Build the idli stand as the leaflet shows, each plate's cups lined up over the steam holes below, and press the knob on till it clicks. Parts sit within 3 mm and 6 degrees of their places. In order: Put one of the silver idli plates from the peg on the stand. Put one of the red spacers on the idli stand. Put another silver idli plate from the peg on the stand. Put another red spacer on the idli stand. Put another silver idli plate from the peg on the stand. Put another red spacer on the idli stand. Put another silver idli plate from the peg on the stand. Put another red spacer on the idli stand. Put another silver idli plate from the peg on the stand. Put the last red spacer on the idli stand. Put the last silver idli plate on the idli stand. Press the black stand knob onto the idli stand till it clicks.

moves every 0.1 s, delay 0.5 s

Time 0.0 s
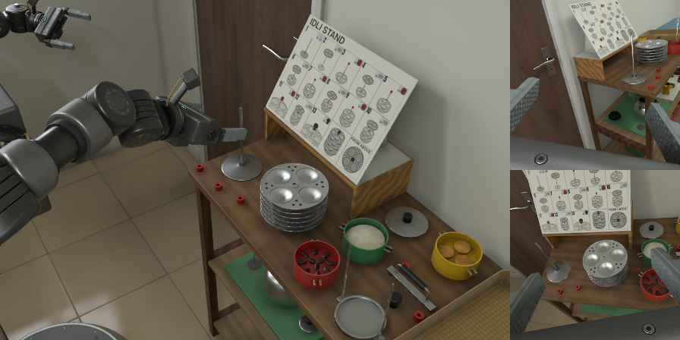C541 R482659469556550566575502434110e421614366 L365706651595507471471539413110e261669621

hold
B504500499
B515500495
B530500490
B544499485
B553499482
B558499481
B559499482
B555499482
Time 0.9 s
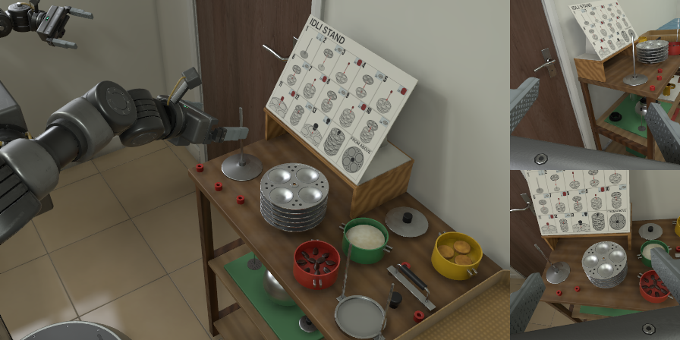C541 R486658470558549565574502433110e424614369 L371705653595507470470539413110e268669626

B547499485
B536500489
B521500494
hold
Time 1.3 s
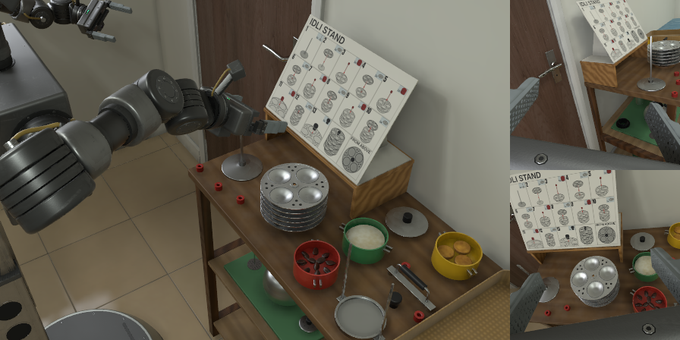C541 R507660477561550562570502429110e437614378 L402706666593507464465539415110e296669644

hold
hold
hold
hold
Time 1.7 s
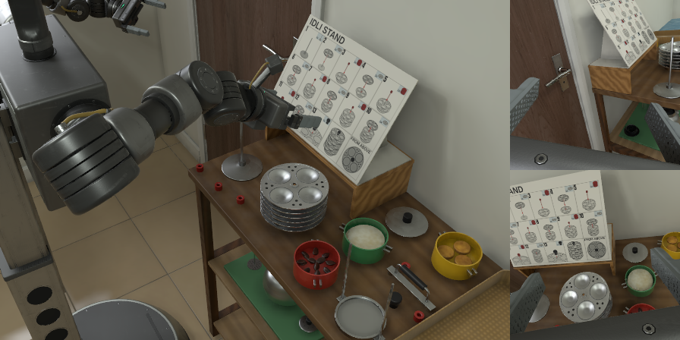C541 R521660481563550560568502427110e447614384 L422707674592507461462538416110e315669654

hold
hold
hold
hold
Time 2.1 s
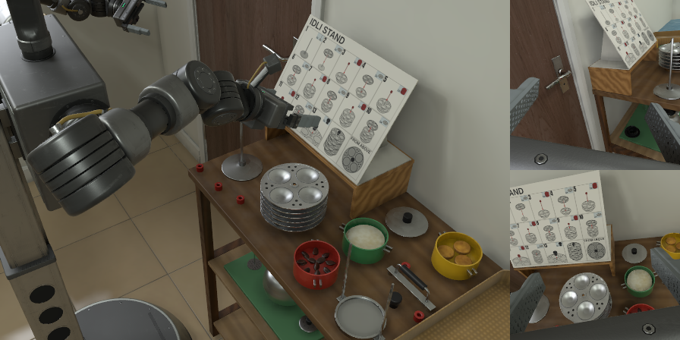C541 R518659479563549560568502427110e447614384 L420706672592507461462539416110e315669654

R501501499
R505505498
R508509496501500500500
R511515493501500501500
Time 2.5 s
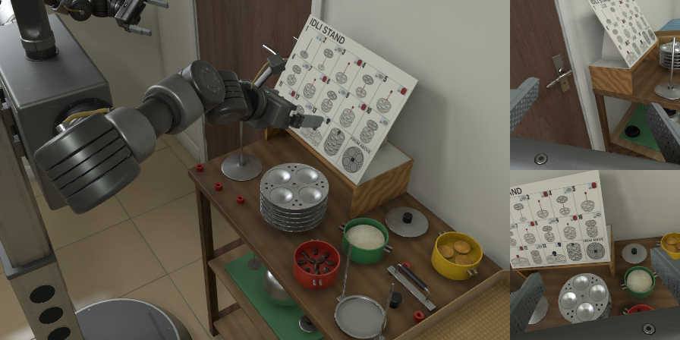C541 R520659480563550560568502427110e447614384 L422706673592507461462539416110e315669654

R513522491501499501500e519532487
R515529492501499501500e524541486
R516537496501498502500e528546488
R515545501499497503500e532550491
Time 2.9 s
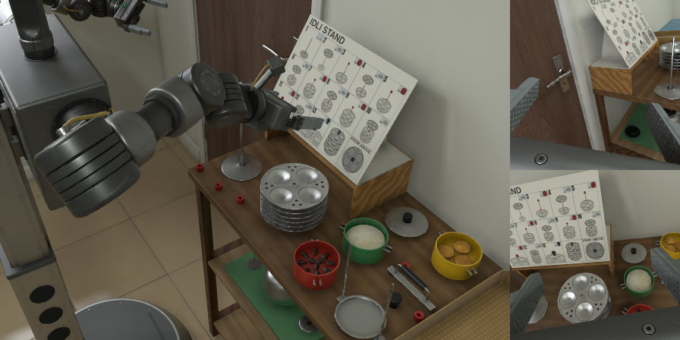C541 R521661479563549560568502427110e448616382 L421706673592507461462539416110e315669654

R512551507498495503500e534555495
R507555514497493503500e535558501
R502557521496491503500e536557508
R496557527495489503500e535555514
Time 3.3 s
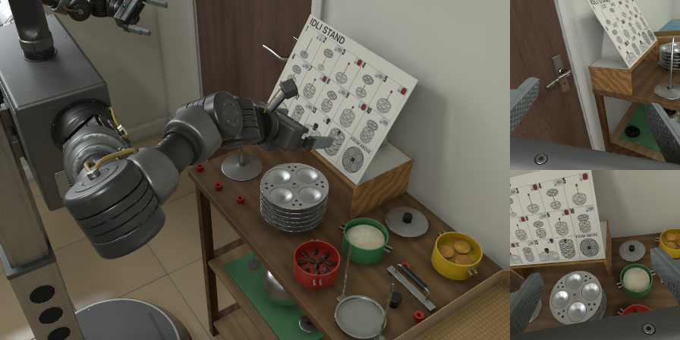C541 R527673476561550562569505428110e458632377 L421706673592507461462539416110e315669654

R491554532495488502500e533552519
R486551535495487501500e531548523
R483544534495486501500
R483536531495487500500
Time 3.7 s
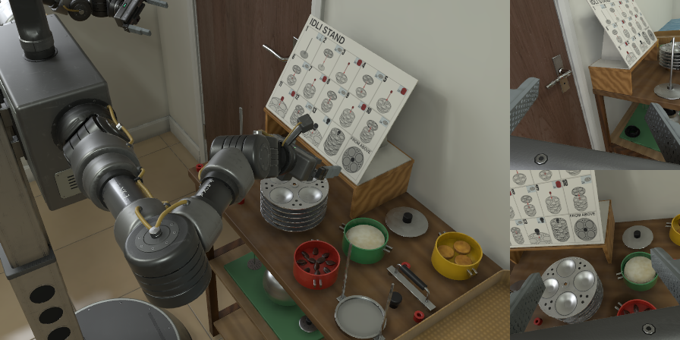C541 R530696482552555566576506436110e473657377 L421706673592507461462539416110e315669654

R483530527496489500500
R485522522497491499500e514518518
R490514514498494499500e509509513
R495507507499497500500
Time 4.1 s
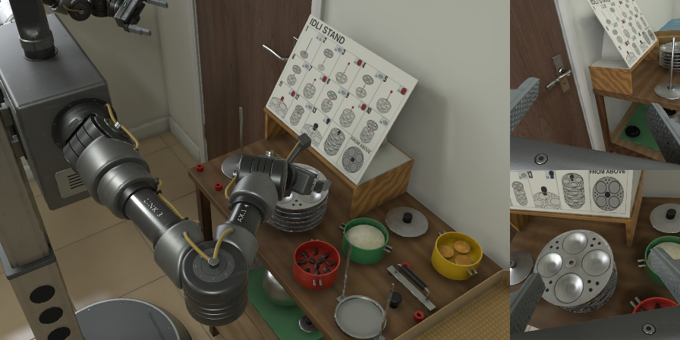C541 R525718496537561570587503451110e486677386 L421706673592507461462539416110e315669654

hold
hold
hold
hold
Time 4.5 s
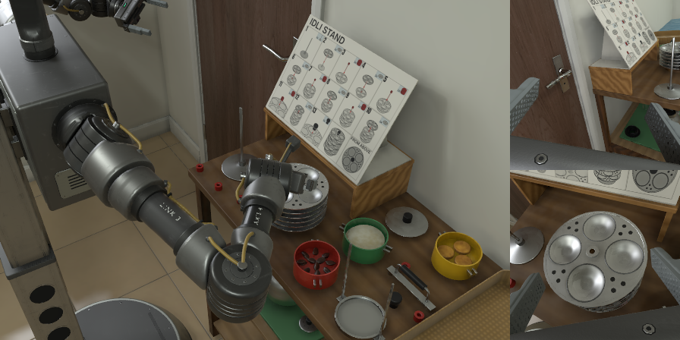C541 R519728506528564572593500464110e493686394 L421706673592507461462539416110e315669654

R501506505500500500460 L505505492499500502460
R503514512500500500460 L510511482499499504460
R506522519500500500460 L516517471498498507460
R509526523500500500460 L521522463497498509460
R509523522500500500460 L523524459497499510460
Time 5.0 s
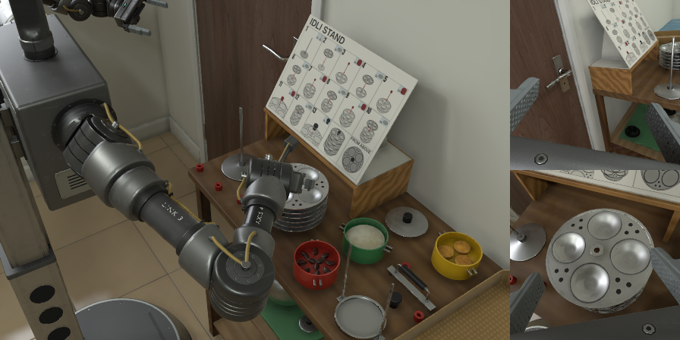C541 R519729506527564572593500464110e493687395 L421706673592507461462539416110e315669654

R507517520500500500468 L523526458497499510467
R506512517 L523526458497498510500
R505511514 L523525458497498510500
R503510508 L523525457497498510500
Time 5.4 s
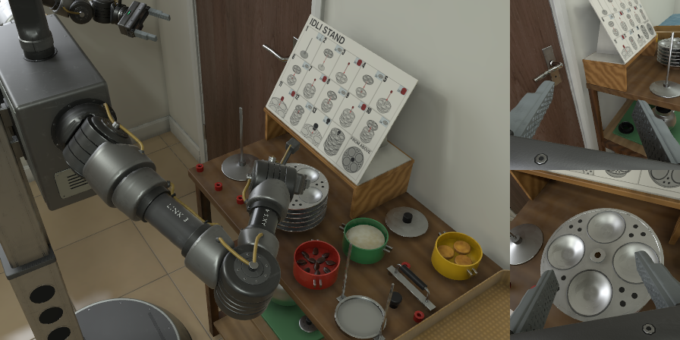C541 R521737514527564572594500465066e496695402 L428713662592514463460533414067e315669654

R501508502500500499466 L523525458497498510500
R500505499 L523525458497498510500
R500502499500500500500 L523525458497498510500
L523526458497498510500
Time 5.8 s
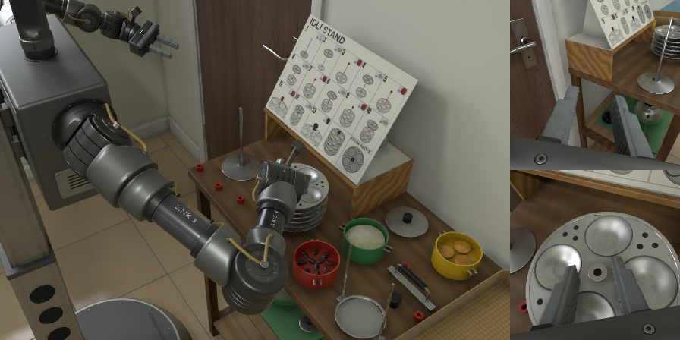C541 R524744521527564572594500465034e499703409 L438724643590526464458522412034e318679655

L524526458497498510500
L523524460497498510500
R500500499 L521522463497499509500
R500491499 L516517473498499507500
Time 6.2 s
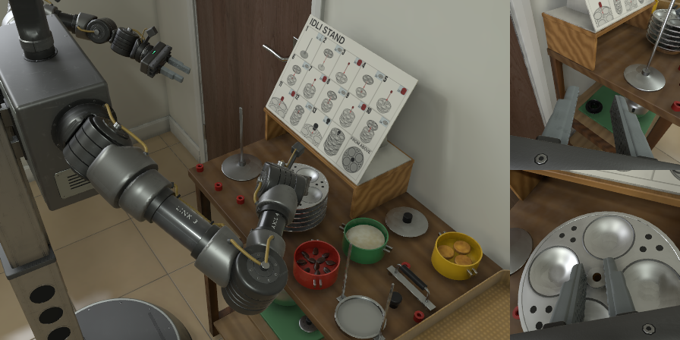C541 R525745522527564572594500465019e498704410 L448735625586537465459513410034e326696655

R499478500 L509510484499499504500
R496461504 L503505492
R492452510500501500500 L500501498500500501500
R484456523500503500500
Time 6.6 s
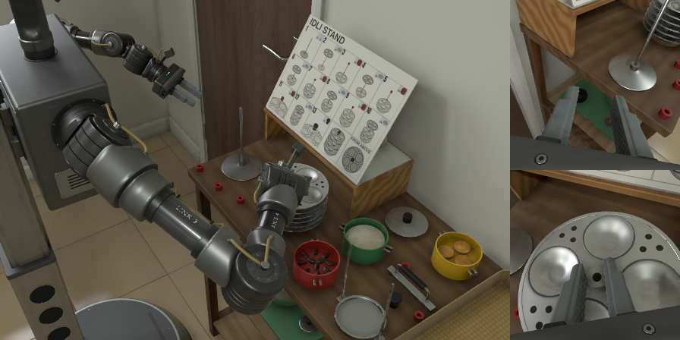C541 R525745522527564572594500465019e498704410 L457746608581547465460503409034e341713652

R476466534499505500500
R473471540499506500500e533475566
R472472542500506500500e531456570
R470475542500506500500e525443576
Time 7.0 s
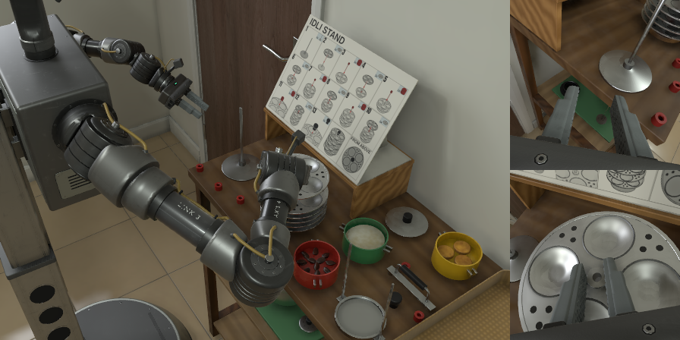C541 R523731524528564572593500464019e503697413 L460749603580550466460500408034e346716651

R468480542500506500500e515434582
R468487543500506500500e503432587
R469493544500506500500e489435586 L499500500
R469499544500506501500e476439585
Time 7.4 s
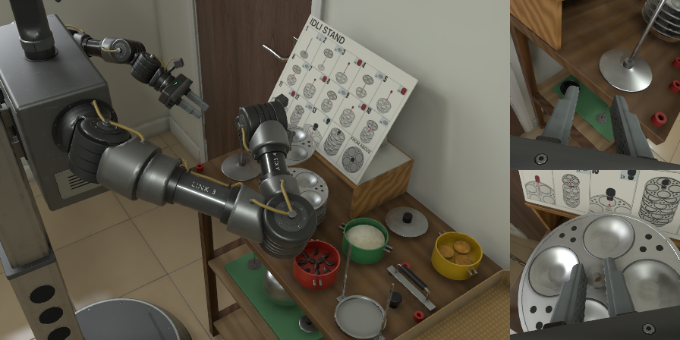C541 R513718539533564569590500457019e516686438 L460749603579550466460500408034e347716651

R470503540500506501500e467446578
R477504529500504500500e470462556
R486503517500502500500e477476534
R494502507500501501500e488487515
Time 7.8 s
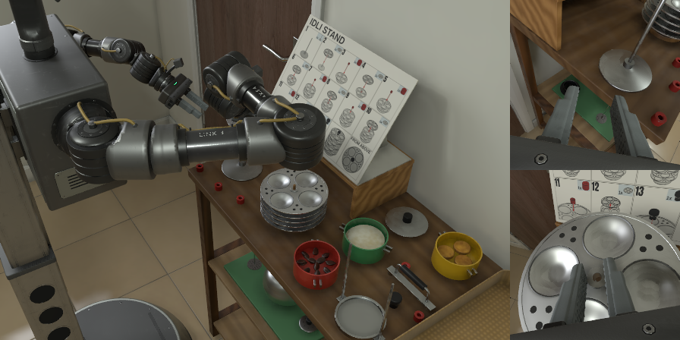C541 R499712558539564566586499450019e518659474 L460749603579550466460500408034e346716651

Re496495504
hold
hold
R499505501
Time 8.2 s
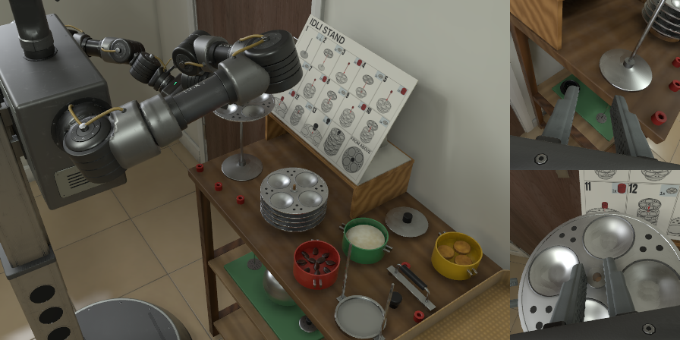C541 R490714572543564563583499444019e506642499 L459749604579550466460500408034e346716651

R500511501e499502503
R501520500e498504506
R501528500
R500539500
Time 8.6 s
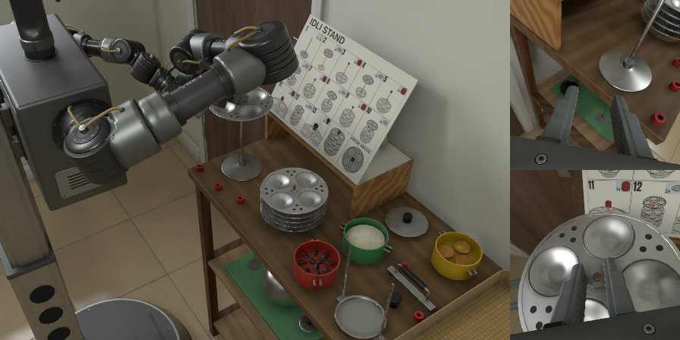C541 R490714572543564563583500444019e506640500 L460749603579550466460500408034e346716651

R500546500
R500549500
R500549500
R500549500
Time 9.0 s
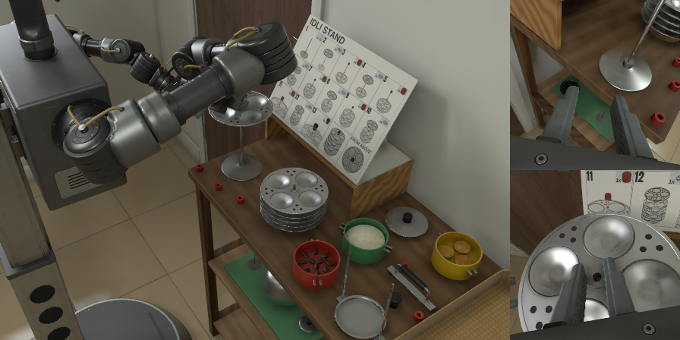C541 R490722572543564563583500444019e506644502 L460749603579550466460500408034e346716651

R500548499
R500540499
R500532499
R500521500
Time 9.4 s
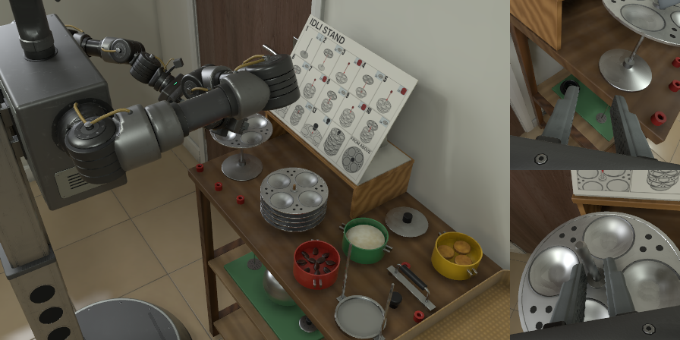C541 R490742572543564563583500444019e509665502 L460749603579550466460500408034e346716651

R499512500500500500515
hold
hold
hold
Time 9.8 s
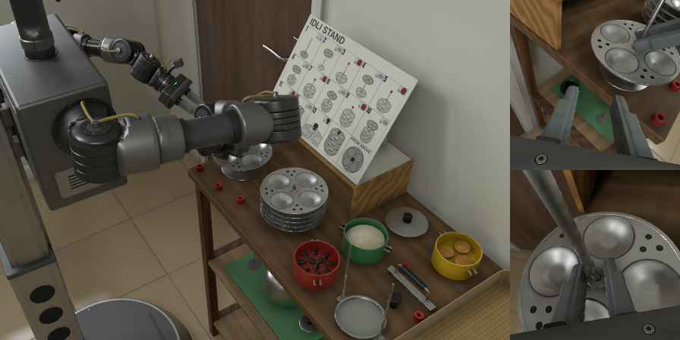C541 R490761572543564563583500444019e511681497 L460749603579550466460500408034e346716651

R499499498 L501500498500500500508
R495494492 L503500491
R491487484e502500496 L507500481500500501500
R491479473500499500500 L512500468501500503500
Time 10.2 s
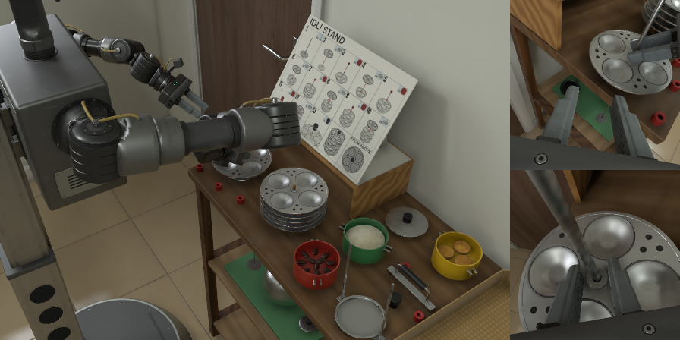C541 R490764572543564563583500444034e510683497 L460749603579550466460500408034e346716651

R496474464500498500500 L515499459502500504500
R509475462500496500500 L516499455502500504500
R521478464500495500500 L516500456502500504500
R529480462500495500500 L517500455502500504500e553509486
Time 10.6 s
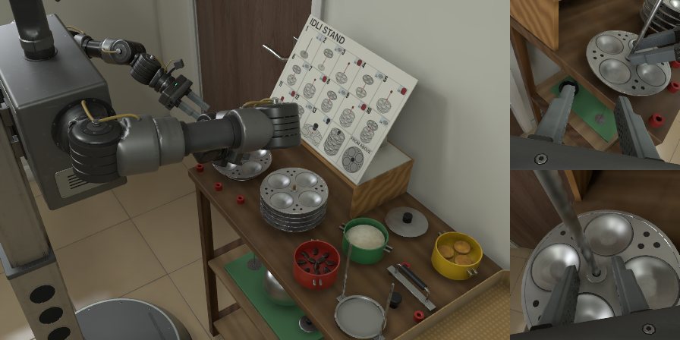C541 R488762570543565563583500444034e511683497 L461749601579550466460500408042e347717651

R531479460501494500500 L517500453502500505500
R532480460501493500500 L516500452502500505500
R532483459501492500500 L516500452502500504500
R532487458501493500500 L517502452502500504500
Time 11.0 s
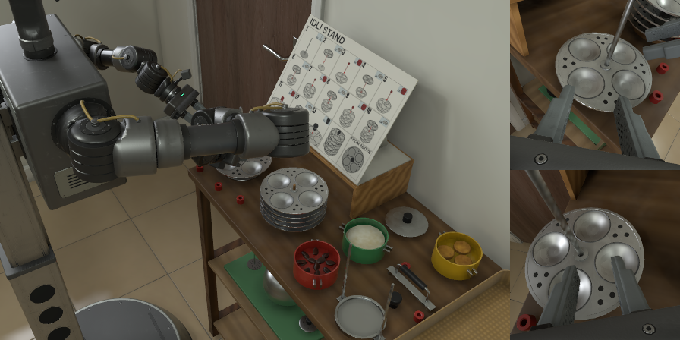C541 R490751554540565565585500448034e518680476 L467749582576556467460500408042e368726645

R533491457500493500500e476488429 L517504452502500505500
R533495459500493500500e475487441 L516511455502500505500
R531498461500494500500e475490451 L515520459502500506500
R524499468500495500500e479493465 L511528469502500505500
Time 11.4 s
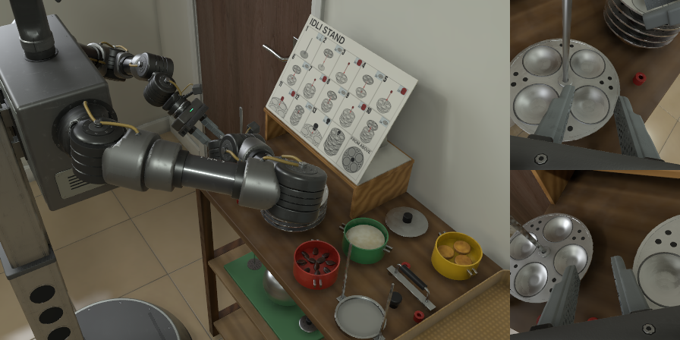C541 R503743537533565569590500456034e516681434 L475749561573561469460500408042e393728636

R515499480e487495479 L506531482502500504500
R507500491500499500500 L501523494
R502500498 L499510500500500501500
L500502502
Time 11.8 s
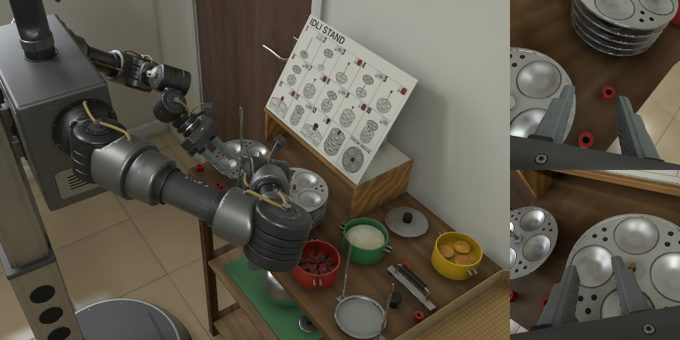C541 R517741518527565572594500465034e505677408 L482754542568567471460500408042e413728619

R500500500
hold
hold
L504506498
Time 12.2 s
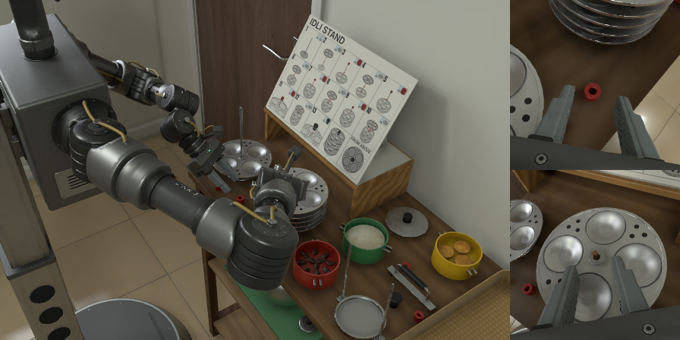C541 R521741513525564572595500468034e501675402 L483763537565571472461500408042e413732614

L509514496
L512519493
L514520493
L511515494
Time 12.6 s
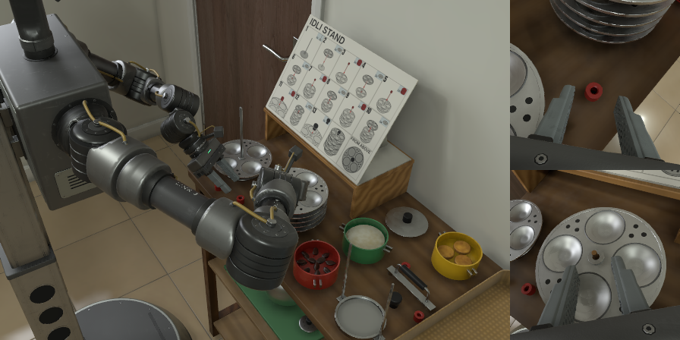C541 R522741512525564572595500468034e501675402 L483763537565571472461500408042e413732614

L507510497
hold
L500501500
hold
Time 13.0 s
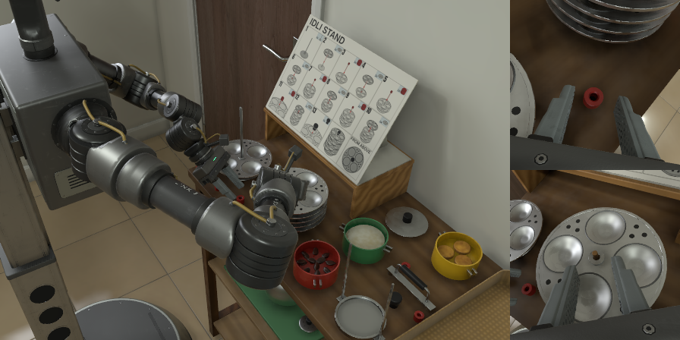C541 R522741513525565572595500468034e501675402 L488770534565571472461500408042e412735611

L500500500500500500460
L500500500500500500460
L500500500500500500460
L500500500500500500470
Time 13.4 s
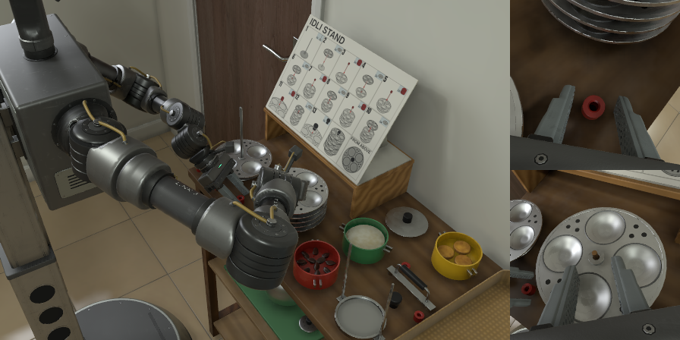C541 R522741513525564572595500468034e501675402 L490773533565571472461500408042e412735611

hold
hold
L500498500
L500488500
L500475502
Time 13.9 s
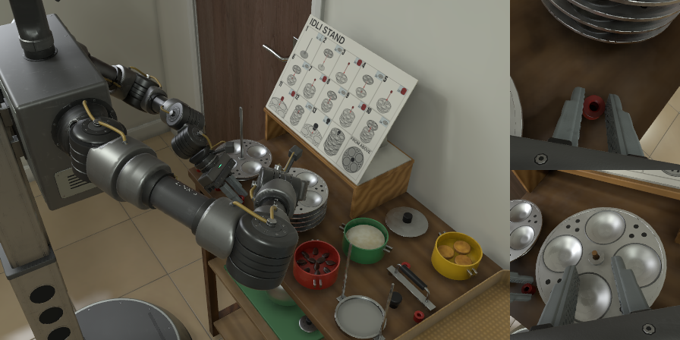C541 R522741513525564572595500468034e501675402 L490773533565571472461500408021e412735611

L500462508
L500453515
L500450519
L500449521e533447519
L500449521e533428529
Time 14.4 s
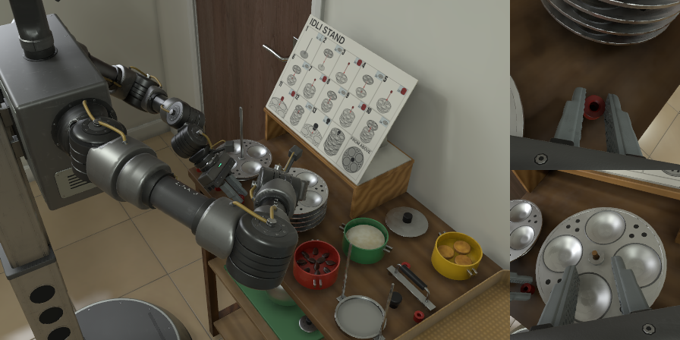C541 R522741513525565572595500468034e501675402 L490770533565571472460500408021e414734610

L500450522e526418532
L500450524e515415531
L499452528500499501500e502420533
L499458536e487431535
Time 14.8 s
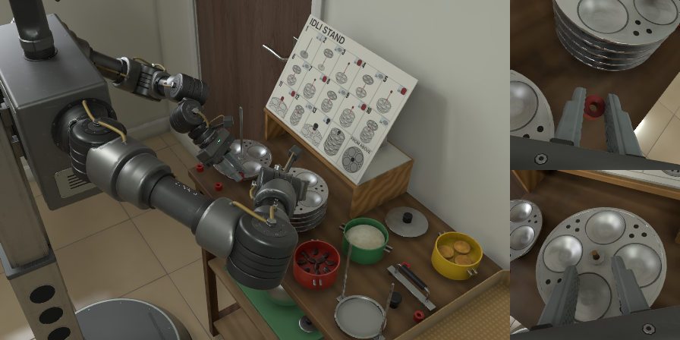C541 R522741513525564572595500468034e501675402 L490750539565570472460500408021e424719615

L499467542e475454536
L500480543
L500490539
L500498524
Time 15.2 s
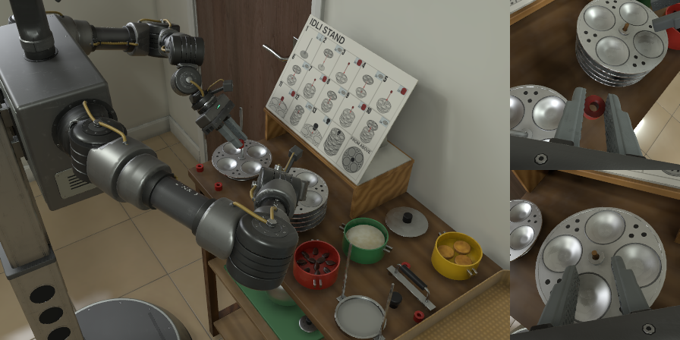C541 R522741513525564572595500468034e501675402 L490729549565570472461500408021e431686628

hold
hold
hold
hold
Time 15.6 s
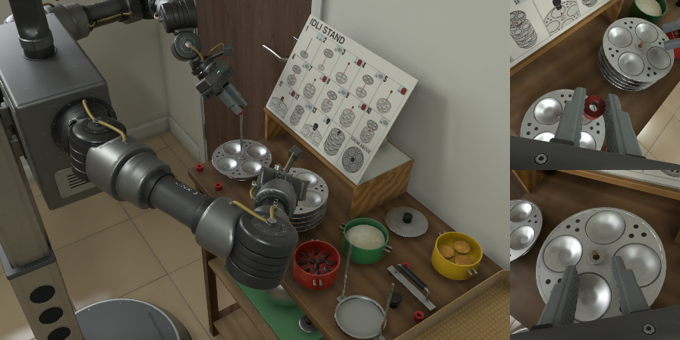C541 R521741513525565572595500468034e501675402 L490716566565571473461500408021e420674642

hold
L500500502
hold
hold
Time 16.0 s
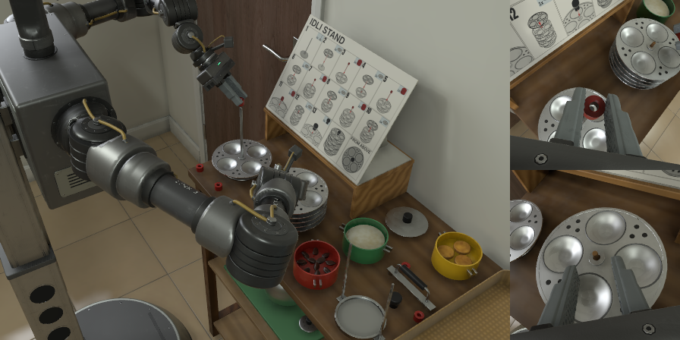C541 R522741513525565572595500468034e501675402 L490716570565571473461500408021e418674643

hold
hold
hold
R502506508 L500506500
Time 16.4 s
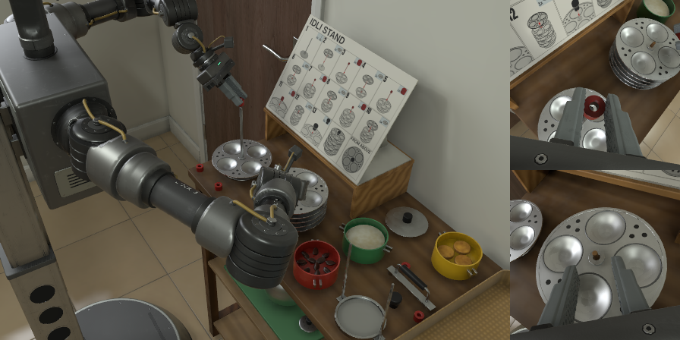C541 R522741513525565572595500468034e501675402 L491716570565571473461500408021e418674643

R505512515 L500513499
R507517521 L500523500
R507518522 L501532501
R504516516 L500545500
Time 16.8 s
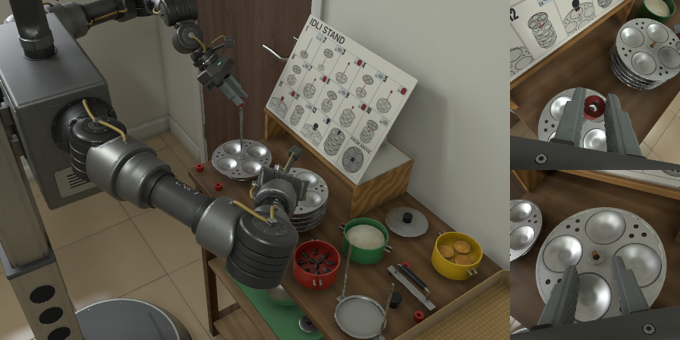C541 R522741513525564572595500468034e501675402 L491716570565571473461500408021e418674643

R502510506500500499466 L499552500
L499556499
R499501499 L499555499
L499551500
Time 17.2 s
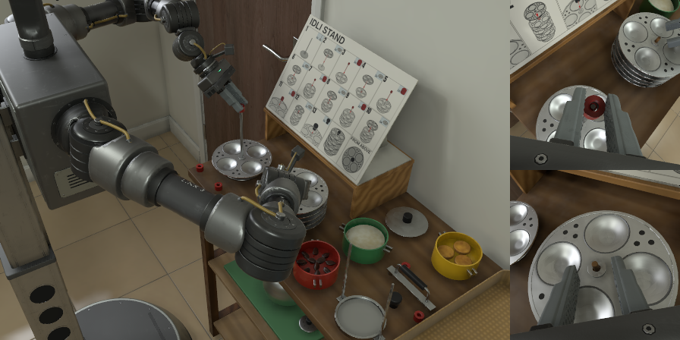C541 R524747520524565572595500468034e506679411 L491725570565571473461500408021e417682643

L499543500e485530496
L499530500
L500518500500500500513
L500507500
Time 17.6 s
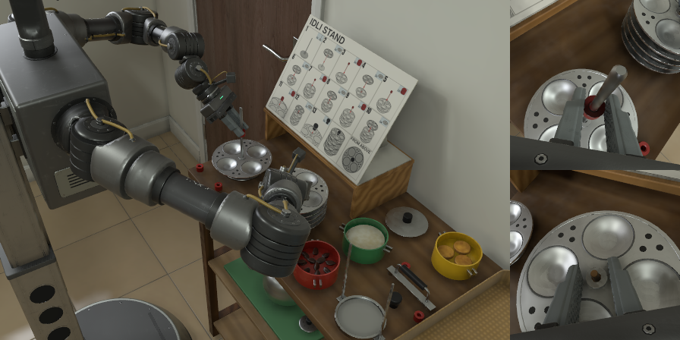C541 R525750522525564572595500468020e507681413 L491748570565571473461500408021e411702641

hold
hold
R500499500 L499498500
R500491500 L491493503
